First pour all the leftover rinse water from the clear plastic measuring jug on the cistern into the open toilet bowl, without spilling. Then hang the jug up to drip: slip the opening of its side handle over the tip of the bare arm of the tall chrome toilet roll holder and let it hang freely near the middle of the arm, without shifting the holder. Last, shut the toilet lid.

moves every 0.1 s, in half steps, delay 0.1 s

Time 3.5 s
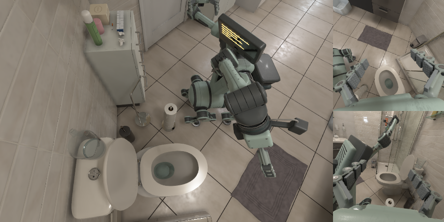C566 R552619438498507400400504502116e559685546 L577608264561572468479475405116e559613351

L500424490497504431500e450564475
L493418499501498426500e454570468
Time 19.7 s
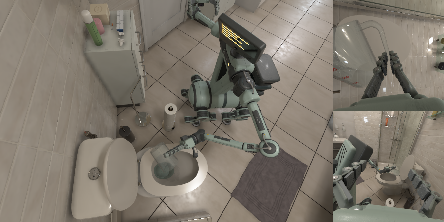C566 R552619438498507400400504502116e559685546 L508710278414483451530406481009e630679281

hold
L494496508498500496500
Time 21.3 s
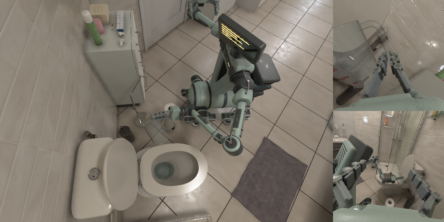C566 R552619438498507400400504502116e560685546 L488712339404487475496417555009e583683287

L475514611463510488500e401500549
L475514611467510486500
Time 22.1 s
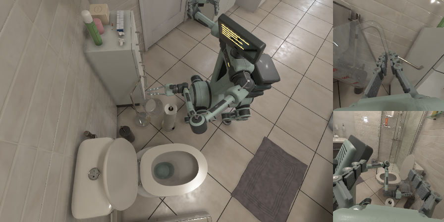C566 R552619438498507400400504502116e559685546 L478720387401505485484450585009e545684318

L483522597490494471500
L483526597494492469500
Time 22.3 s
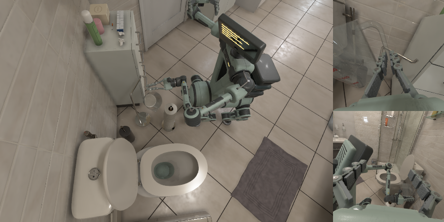C566 R552619438498507400400504502116e559685546 L477722396402513483479454586009e541685323

L485526596498488468500
L485528596500484464500
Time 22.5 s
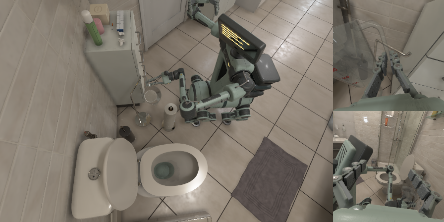C566 R552619438498507400400504502116e559685546 L475725406406524478470459586009e536686335

L486526594502484463500
L487526592502484463500
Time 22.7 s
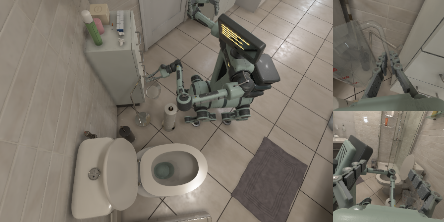C566 R552619438498507400400504502116e559685546 L473729420414541470455466582009e531690354

L488526588502484466500
L493524576504486470500
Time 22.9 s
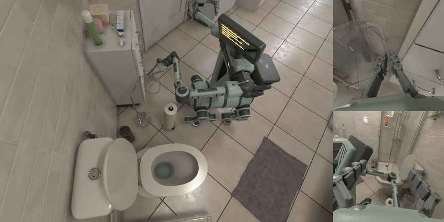C566 R552619438498507400400504502116e559685546 L472732430423553464444472578009e530691368

L493518563503488477500
L492512545503492484500
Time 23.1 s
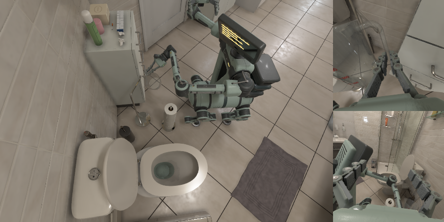C566 R552619438498507400400504502116e559685546 L471734437431561461438478575009e531692378

L495508529500496490500
L496502512499498494500
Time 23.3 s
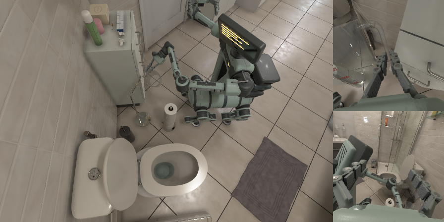C566 R552619438498507400400504502116e559685546 L471735441435564460435480574009e532692383

hold
hold
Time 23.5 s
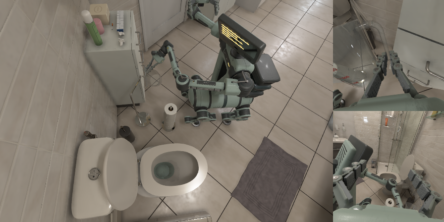C566 R552619438498507400400504502116e559685546 L471735441435565459435481573009e532692384

hold
L500500500
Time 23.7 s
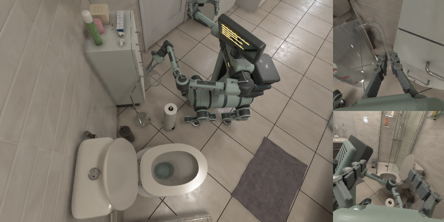C566 R552619438498507400400504502116e559685546 L471735441435564459435481573009e532692384

hold
L501500498
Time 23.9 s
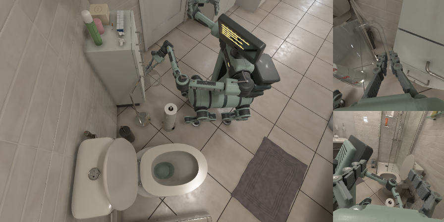C566 R552619438498507400400504502116e559685546 L471735441435564459435481573009e532692384

hold
L500500500
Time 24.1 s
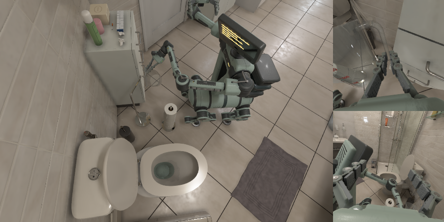C566 R552619438498507400400504502116e559685546 L471735441435564459435481573009e532692384

hold
L500500500
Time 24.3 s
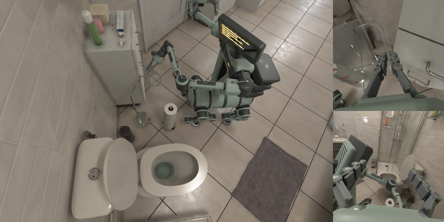C566 R552619438498507400400504502116e559685546 L471735441435564459435481573009e532692384

L498500499
L493502492497498495500
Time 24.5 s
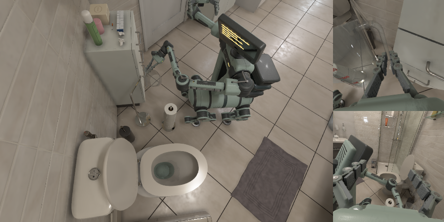C566 R552619438498507400400504502116e559685546 L470735441435564459435481573009e532692384

L488502486494496488500
L482502481493494487500
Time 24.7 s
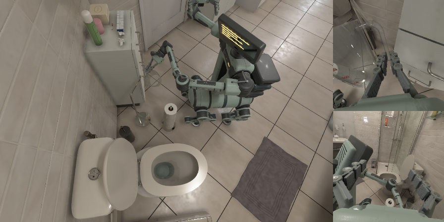C566 R552619438498507400400504502116e559685546 L469736439439566457433485573009e532692385

L477502474492494488500
L477502471490494490500
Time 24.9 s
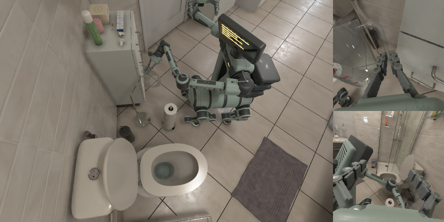C566 R552619438498507400400504502116e559685546 L467736437442567454431489571009e532692386

L477500471488492493500
L477500471488490498500
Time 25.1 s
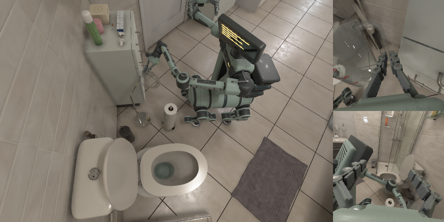C566 R552619438498507400400504502116e559685546 L464737433447567449428496569009e533691388

L478502470489490504500
L478504470489490507500
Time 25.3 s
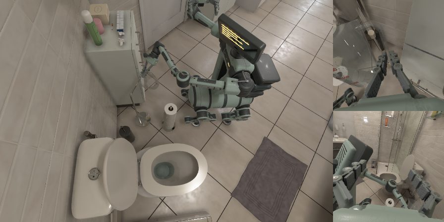C566 R552619438498507400400504502116e559685546 L461737430448564444425497566009e533691390

L479506468492488509500
L481508469493490512500
